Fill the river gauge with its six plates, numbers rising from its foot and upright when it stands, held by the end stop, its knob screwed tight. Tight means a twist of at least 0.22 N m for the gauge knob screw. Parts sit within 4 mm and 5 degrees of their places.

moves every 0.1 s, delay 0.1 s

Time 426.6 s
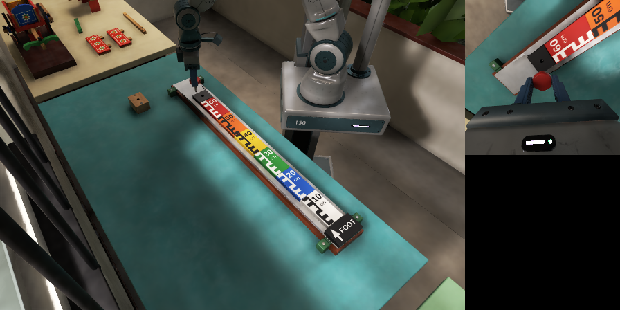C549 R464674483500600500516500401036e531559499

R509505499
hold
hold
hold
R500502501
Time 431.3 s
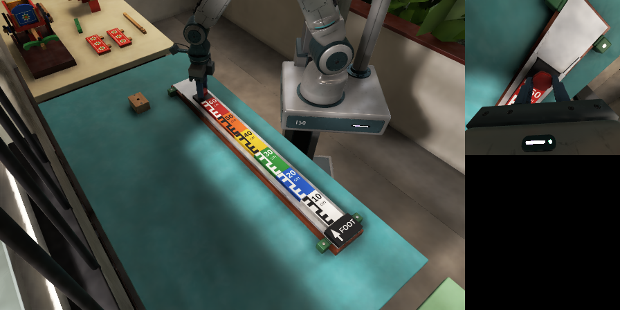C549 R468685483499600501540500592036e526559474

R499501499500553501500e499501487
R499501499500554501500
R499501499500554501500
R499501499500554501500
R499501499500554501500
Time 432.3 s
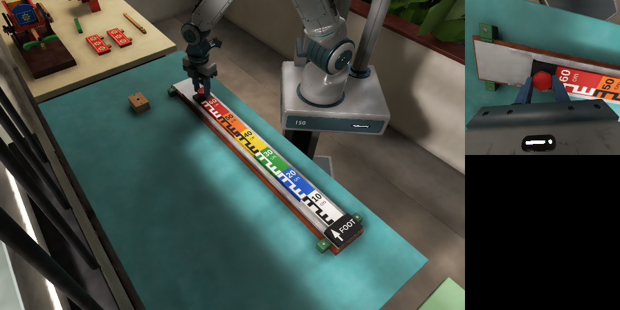C549 R467685483500600501566501425036e524563457

R500501499500554501500e500506482
R500501499501554501500
R500501499500554501500
R500501499500550501500
R500501499501531500500
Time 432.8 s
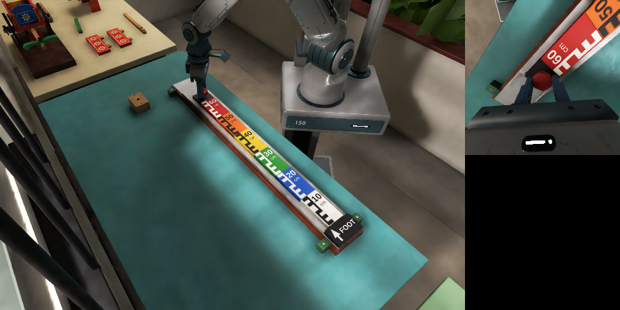C549 R467685483499600501474501403036e524568447

R500501499500511500500
hold
hold
R500501498500500500515
R500501498500500500512
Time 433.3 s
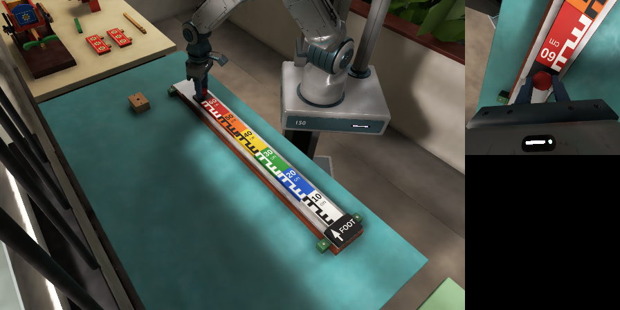C549 R467685483499600501465500406050e524568445

hold
hold
R500500501500487500500
R500500500501465500500
R501499500501450500500
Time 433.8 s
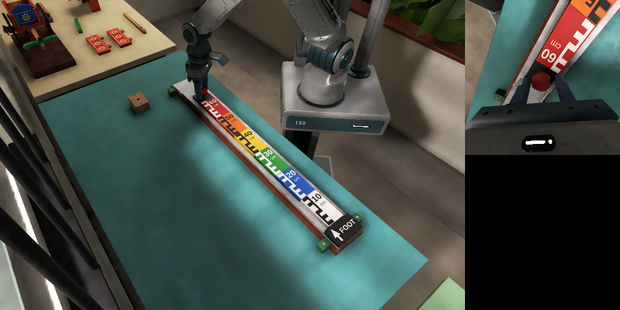C549 R467685482499600501488501401048e524567448

R501499500500445499500
R500500501500444499500e501490525
R499500501500444500500
R500499500500445500500
R501500499501445499500
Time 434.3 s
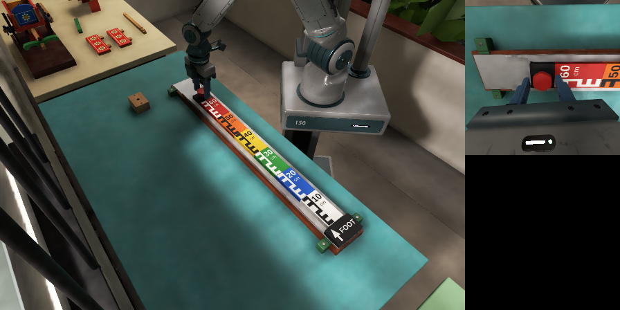C549 R467685483498600501580502440048e525562460

R500500500501445499500
R499500500500445499500
R500499500500444499500
R501500500500444499500
R501500500500445500500
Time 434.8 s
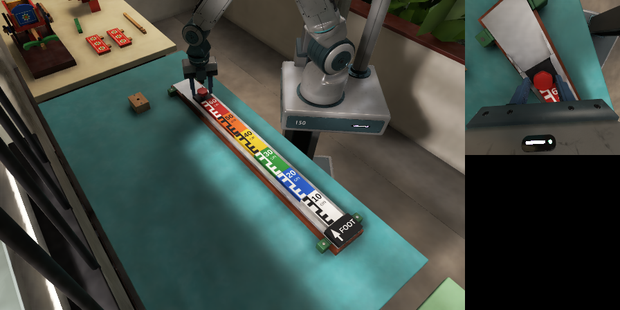C549 R468685483499600502592500539048e525560468

R500500500500445500500e501497519
R500500500500445499500
R500500500501444499500
R500500500501444499500
R500500500500445499500
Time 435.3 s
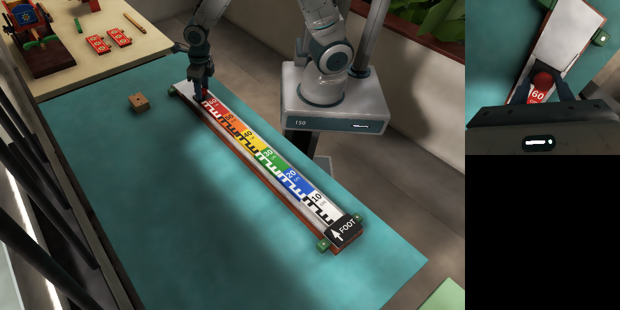C549 R468685483499600502512498599048e526559477

R500499500500445499500
R500499500500445499500
R500500500500444500500
R500501500500444500500
R500500500501445499500e500501517
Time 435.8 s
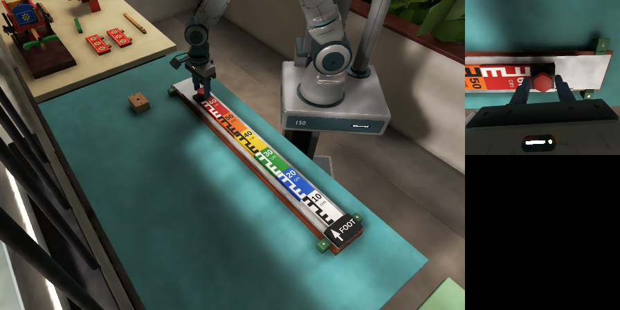C549 R467685483498600501420498560048e526559484

R500500500501445499500
R500500500500445499500
R501500500500444499500
R500500500500444500500
R500500500500445500500
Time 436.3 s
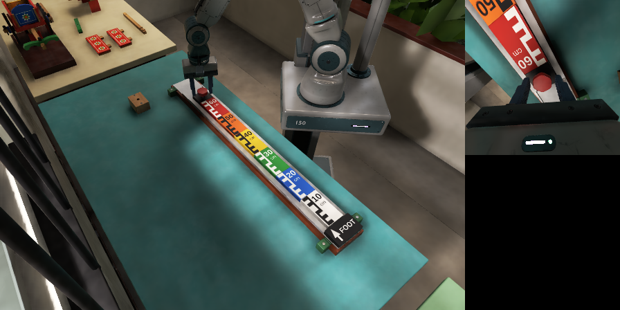C549 R467685483499600501408499461048e526560493

R500500500500445499500
R500500500501445499500
R500500500500457500500
R500500500500479500500
R500500500
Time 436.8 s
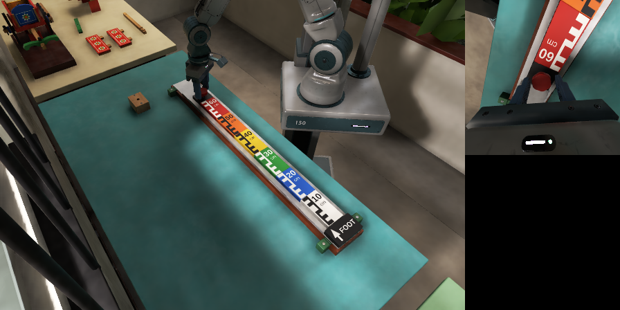C549 R467685483499600502465501406048e525562499

hold
hold
R500500500500500500460
R500500500500500500460
R500500498499500500463
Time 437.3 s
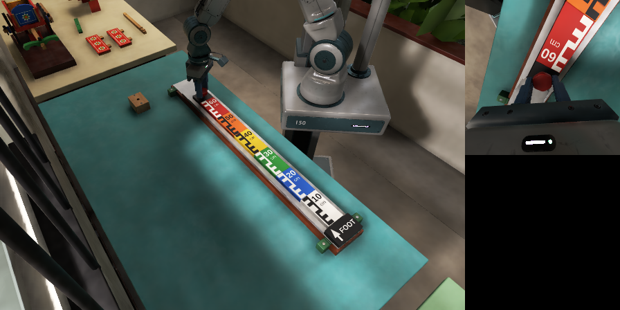C549 R468685483499600502465501406036e525562499

hold
R500500499500513500500
R500500499499535501500
R500500499499550501500
R500500499499555501500
R500500498499556502500e501497487
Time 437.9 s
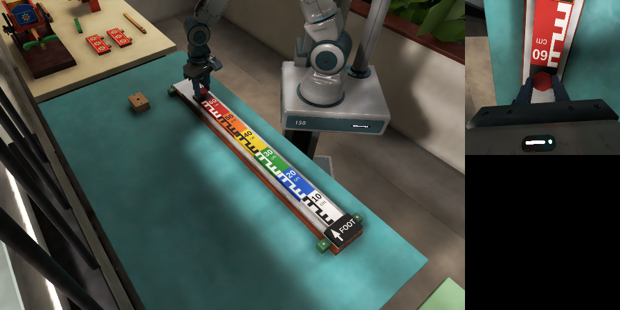C549 R468685483499600502422501438036e525560493

R500500498499556502500
R500500498499556502500
R500500498499556502500
R500500498499555503500
R500500499500555503500
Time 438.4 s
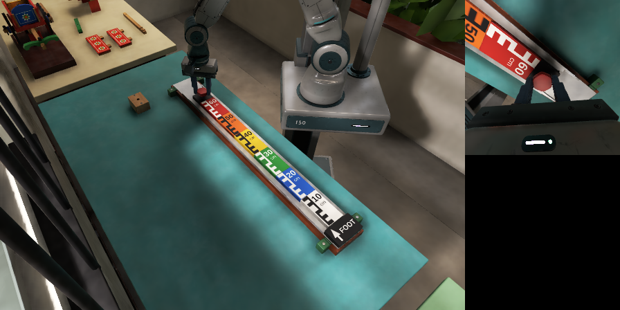C549 R468685483500600501407500538036e525560486

R499500499500556502500
R500500499500556502500
R500500499501556502500
R500500499501556501500
R500500499501555501500e500500487
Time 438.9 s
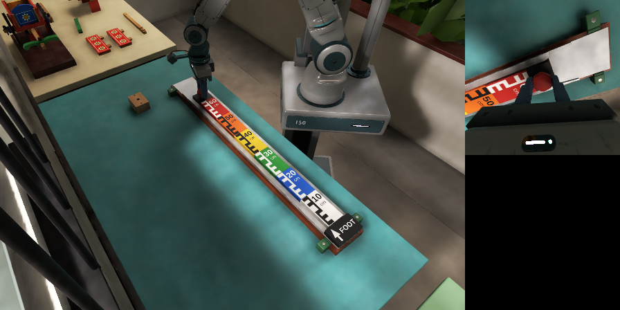C549 R468685483499600501486499599036e525560478

R500500499501555501500
R500500499500556501500
R500500498500556501500
R500500498500556501500
R500500498500555501500
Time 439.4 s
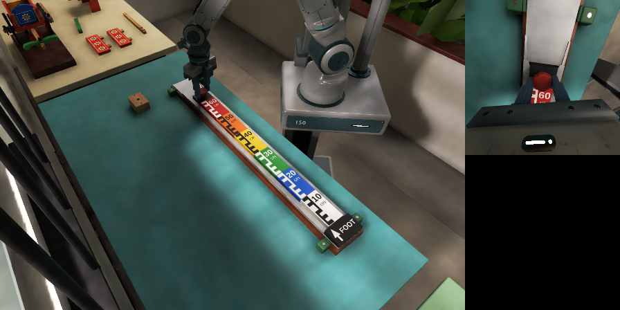C549 R468685483499600501579500562036e525560470

R500500498500555501500
R500500498499556501500
R500500498499556501500
R499500498499556502500e500504486
R499500499500556502500
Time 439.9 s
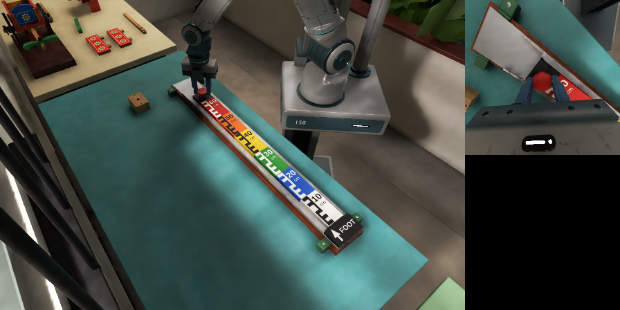C549 R468685483500600502593501463036e524562460

R499500499500555502500
R499500499500555502500
R499500499500556502500
R499500499501556502500
R499500499501556501500e500509478
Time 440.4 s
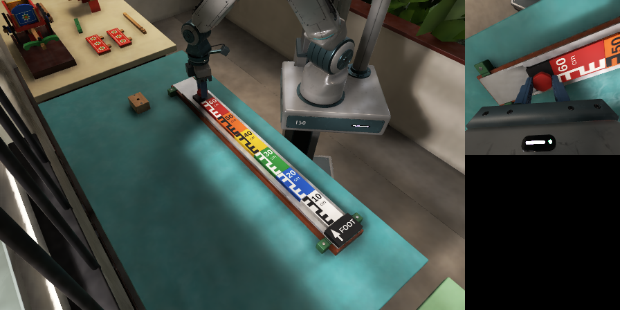C549 R468685483499600501514501401036e524567449

R499500499501543501500
R499500499501521501500
hold
hold
R500500500500500500500
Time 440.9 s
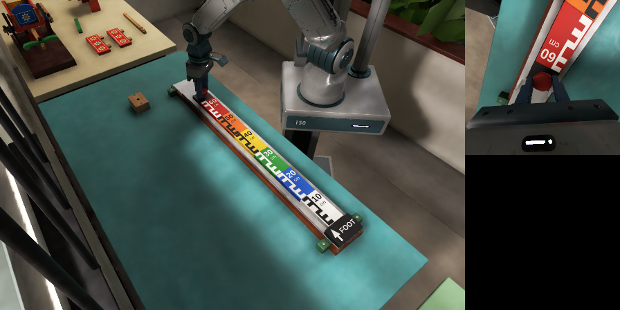C549 R468685483499600501464500407036e523568445

hold
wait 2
R500500499500500500514
R500500499500500500512
R500500500500498500500
R500500500501480500500
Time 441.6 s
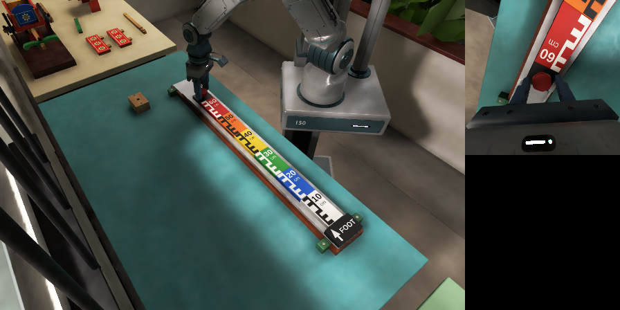C549 R468685483499600501464500407048e523568446

R500500500501458500500
R500500500501447499500
R500500500500445499500
R500500500500444500500
R500499500500444500500
